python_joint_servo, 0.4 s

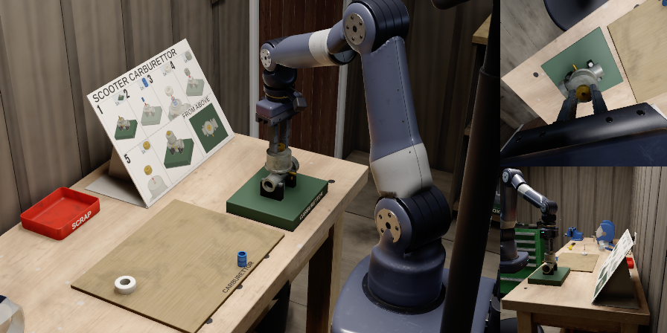R joints 35 28 85 0 68 165, 420 -253 156, -1 0 -100, 35 94 0, 27. Torso joints 527. Base. Camera -122 1259 1017, 33 -80 -50, -93 -38 0
arm.servo_j([0.612, 0.484, 1.485, 0.000, 1.179, 2.884])
arm.gripper.move(0.027)
torso.move(0.527)
base.move(0.000, 0.000, 0.000)

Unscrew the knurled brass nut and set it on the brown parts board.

arm.servo_j([0.613, 0.481, 1.487, 0.005, 1.176, 2.429])
arm.gripper.move(0.022)
